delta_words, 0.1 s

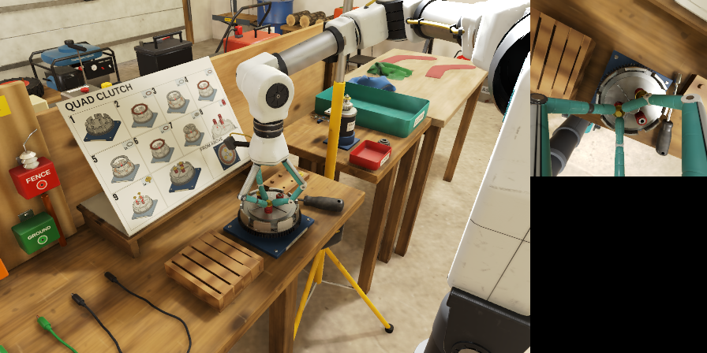R 7 538 681, 0 100 0, 66 0 75, 14, tips 0 -12 165, 13 5 166, -12 9 166. Base. Camera 591, 0 54 84, 100 0 0

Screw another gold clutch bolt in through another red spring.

R right 1 down 2 cw 40 close 3t500500501i498501499m501497499 B500500500
